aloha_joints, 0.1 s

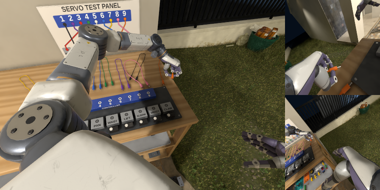R joints 14 67 -25 127 -91 40 -130, 426 -143 106, -21 82 -53, 98 15 -15, 96, tips 15 -12 123, 21 106 124, 4 106 125, -13 107 122, -28 104 102. L joints 91 46 -112 62 -27 55 111, 636 256 51, -10 -25 -96, -47 87 -18, 1, tips 18 -34 106, 19 -57 108, 6 -44 64, -9 -41 57, -21 -41 52. Torso joints 620. Base. Head 40 50. Camera 109 49 527, 49 41 -77, 64 -77 0
[1.586, 0.806, -1.956, 1.089, -0.475, 0.966, 1.934, 0.01, 0.018, -0.034, 0.106, 0.019, -0.057, 0.108, 0.006, -0.044, 0.064, -0.009, -0.041, 0.057, -0.021, -0.041, 0.052, 0.239, 1.172, -0.434, 2.224, -1.589, 0.697, -2.265, 1.00, 0.015, -0.012, 0.123, 0.021, 0.106, 0.124, 0.004, 0.106, 0.125, -0.013, 0.107, 0.122, -0.028, 0.104, 0.102, 0.620, 0.000, 0.000, 0.000, 0.696, 0.874]

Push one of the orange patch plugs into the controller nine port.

[1.592, 0.909, -1.899, 1.238, -0.509, 0.906, 1.731, 0.00, 0.019, -0.039, 0.104, 0.020, -0.052, 0.105, 0.006, -0.045, 0.063, -0.010, -0.042, 0.057, -0.021, -0.042, 0.051, 0.238, 1.171, -0.436, 2.223, -1.592, 0.696, -2.267, 1.00, 0.015, -0.012, 0.123, 0.021, 0.106, 0.124, 0.004, 0.106, 0.125, -0.013, 0.107, 0.122, -0.028, 0.104, 0.102, 0.621, 0.000, 0.000, 0.000, 0.694, 0.873]
